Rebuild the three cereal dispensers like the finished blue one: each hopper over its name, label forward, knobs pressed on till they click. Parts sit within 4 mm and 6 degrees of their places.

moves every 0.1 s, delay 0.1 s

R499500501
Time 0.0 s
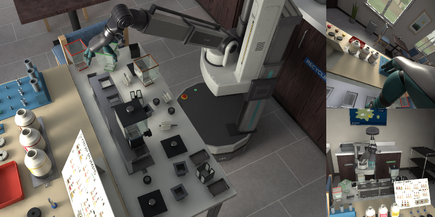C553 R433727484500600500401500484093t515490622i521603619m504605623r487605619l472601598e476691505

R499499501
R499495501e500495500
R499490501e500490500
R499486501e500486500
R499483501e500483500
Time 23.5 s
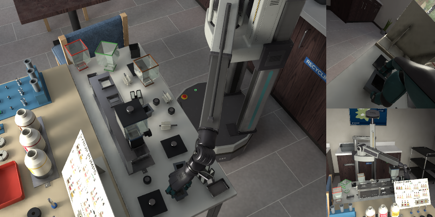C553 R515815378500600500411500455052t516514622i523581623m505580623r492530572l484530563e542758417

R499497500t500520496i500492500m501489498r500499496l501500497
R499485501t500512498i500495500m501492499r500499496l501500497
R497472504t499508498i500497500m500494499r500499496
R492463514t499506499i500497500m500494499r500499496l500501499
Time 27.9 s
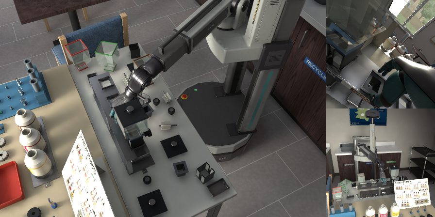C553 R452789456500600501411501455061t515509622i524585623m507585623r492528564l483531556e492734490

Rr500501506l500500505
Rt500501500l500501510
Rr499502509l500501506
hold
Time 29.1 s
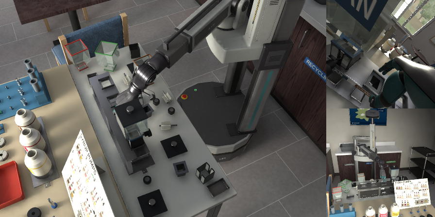C553 R462782457500600501411500455070t515505622i524590623m507590623r491531579l482532570e501729492

R555501503500498500500
R556504497500497499500
R556506490500497499500
R553508481499496499500
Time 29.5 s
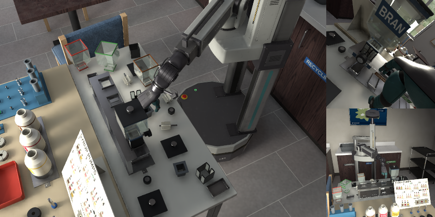C553 R487784456499600501412500452071t515504622i524591623m507591623r491531579l482532570e522730493

R549509473499496499500
R545510466500496499500
R541511461500497499500
R539512458499497499500
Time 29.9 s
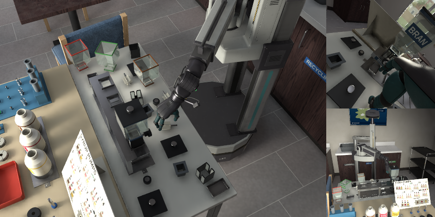C553 R507788442499600501415499447071t515504622i524591623m507591623r491531579l482532570e538733483

R538513458499497499500
R537514458500497499500
R536515458
R536516459499498499500
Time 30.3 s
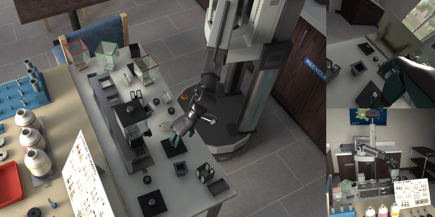C553 R523794424499600501417500444071t515504622i524591623m507591623r491531579l482532570e550739466

R537517461499498499500
R536518464499498499500
R533518467
R524518477
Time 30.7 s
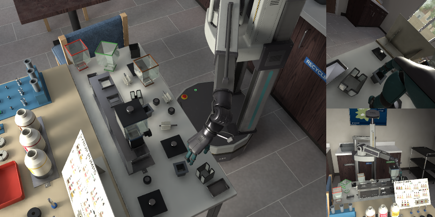C553 R539802408500600500418500443071t515504622i524591623m507591623r491531579l482532570e562746451

R514517487
R505510496
hold
R499499501
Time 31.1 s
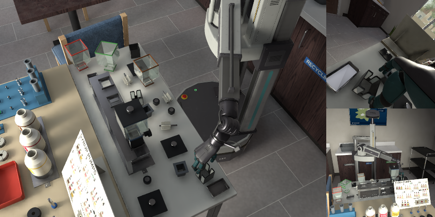C553 R543807404500600500418500442071t515504622i524591623m507591623r491531579l482532570e565750447

hold
hold
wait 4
R498508502
R498518502t500503499i500499500m500499499
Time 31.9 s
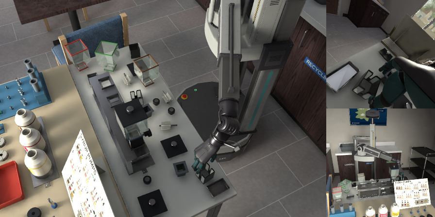C553 R543807404500600500418500442071t515504622i524591623m507591623r491531579l482532570e565750447

R498521502t500502500i499500500m500500499
R499518501t500511500i499495501m500495500r500500498l500500499
R499510501t500501500i500498500m500498500r500500499l500500501
Rt500502500i500497500m500497500
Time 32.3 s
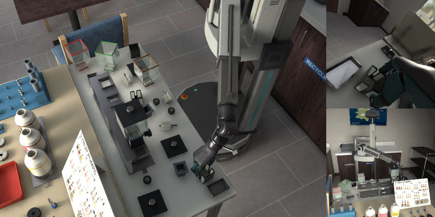C553 R543816405500600500418500442061t515511622i523587623m507588623r491531578l482532569e565757447

Rt500511499i500493501m499493500r500499496l501500498
Rt500499500i500501500m500498500r500500499l500501501
Rm500497500
Rt500503500i500499500m500496500
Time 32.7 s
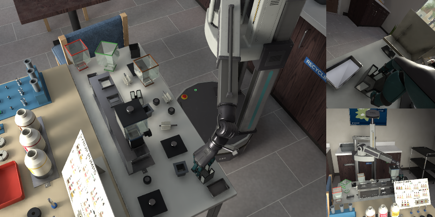C553 R543816405500600500418500442060t515511622i524587623m506584623r491531578l482532569e565757448

Rt501524496i499489501m500487498r500499497l501499498
Rt503540488i499479500m499479495r500499496l501499496
Rt504543484i498478498m499475492r500499496l502499496
Ri498478498m499476493r500499496l502500496
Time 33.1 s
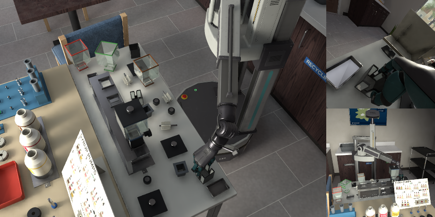C553 R543816405500600500418500442052t515514622i524582624m506581623r491531575l483531566e565757448

Rr500499496l502500496
Rt504543483i499481498r500499496l501499496
Rr500499496l500499496
Rt503541485i499482499m500478494r500499496l500499496
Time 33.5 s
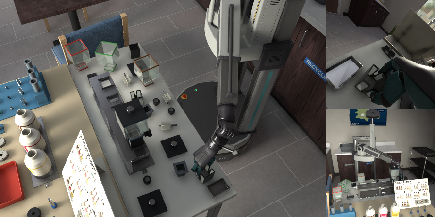C553 R543816405500600500418500442051t515515622i523582623m505581623r492529571l483530561e565757448

R499498501t502534489i499485500m500482496r500499496
R498486503t501529492i499489500m500485497r500499496l500501498
R494472507500501500500t501525494i499490500m500487497r500500496
R485464518t501523494m500486497
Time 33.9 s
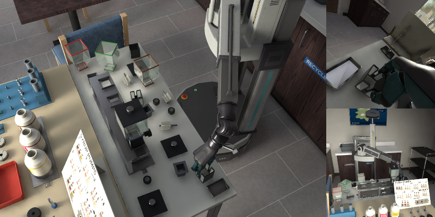C553 R542810406500600500418500443052t515515622i523583624m506581623r492528566l483531557e564752449

R476463530500501500500i500491500r500500497
R468466538500502500500t501527493i500489500m500485497r500500497l501500500
R465470542t502533490i499485499m500481495
R463472543500502499500t502536489i498484499m500480495
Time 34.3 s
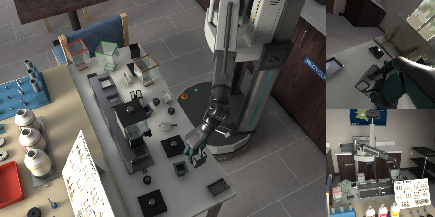C553 R530795420500600499417500444052t515514622i524582623m506581623r492528564l483531556e555740463

R462475543t502536488i498484499
R460476543501502500500t502535489
R459478542t502534489i499485499m500481495
R457479540501502500500t502533490i499486499
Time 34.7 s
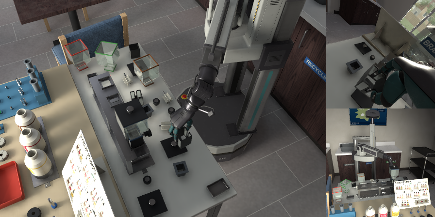C553 R513785439501600500416501446052t515515622i523582623m506581623r492528564l483531556e542731480

R455480539501503500500t502532491i499487500m500482496
R452481536t502530492i499488500m500483496
R449483533500502500500t502529492i499489500
R445485527500503500500t502530492i499487500
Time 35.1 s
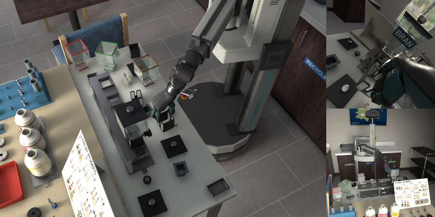C553 R493777454502600500414502449052t515514622i524583624m507581623r492528564l483531556e526724493

R443488522500503500500t502532491m499482496
R440491514501503501500i498486499
R439494508t503534489i498485499m499481495
R441499502500502500500t503535489
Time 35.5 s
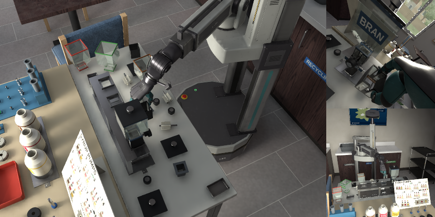C553 R468773460502600501412502452052t515514622i523582623m506581623r492528564l483531556e505721496

R446503499t503534489m500481495
R461507498t502532491i499487500m500482496
R477510499500500501500
R490507500t502530492i499488500m500483496
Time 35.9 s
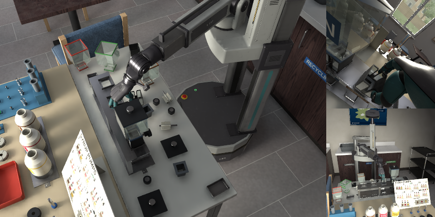C553 R452775460503600500412503453052t515515622i523583623m506581623r492528564l483531556e491722494

R497502500t502531491i499486500m500482496
Rt502533490i499485499m500481495
hold
Rt503535489i498485499
hold
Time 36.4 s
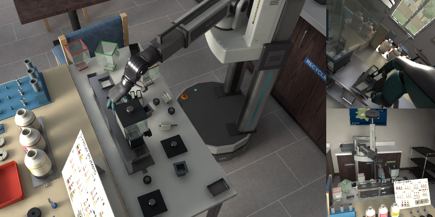C553 R451776460502600500412502453052t515514622i524582623m506581623r492528564l483531556e489723494

Rt502533490i499487499m500482495
R500500500t502531491
Rt502530492i499488500m500483496
Rt502528492i499489500m500484496
